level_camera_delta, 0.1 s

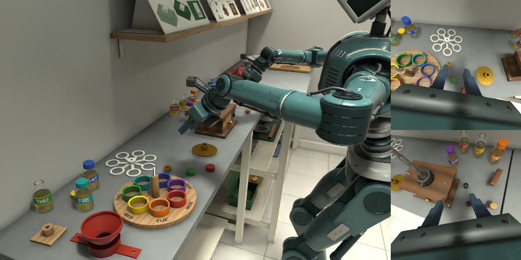R 195 409 1329, -63 77 -7, -11 0 99, 63. L -21 373 835, -54 74 41, 60 -1 80, 37. Base. Camera 547, 0 42 91, 100 -1 0

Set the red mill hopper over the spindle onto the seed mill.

R518502546500484501500 L469502455499482501536 B500500500
